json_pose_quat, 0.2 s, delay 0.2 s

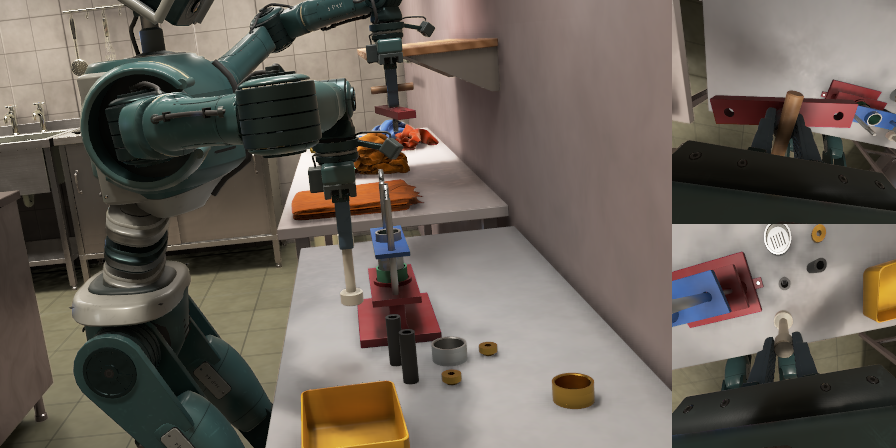R 311 -167 204, 0 0 -100, -1 -100 0, 22. L 433 295 369, -1 0 -100, 0 -100 0, 22. Base. Camera 320 -1335 496, -2 97 -22, 99 -1 -11
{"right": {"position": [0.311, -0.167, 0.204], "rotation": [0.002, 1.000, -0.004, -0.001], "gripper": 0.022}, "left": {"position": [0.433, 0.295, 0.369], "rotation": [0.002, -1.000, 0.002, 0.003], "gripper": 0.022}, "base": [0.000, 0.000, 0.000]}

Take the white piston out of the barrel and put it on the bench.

{"right": {"position": [0.311, -0.173, 0.133], "rotation": [0.001, 1.000, -0.003, -0.001], "gripper": 0.001}, "left": {"position": [0.433, 0.295, 0.371], "gripper": 0.000}}
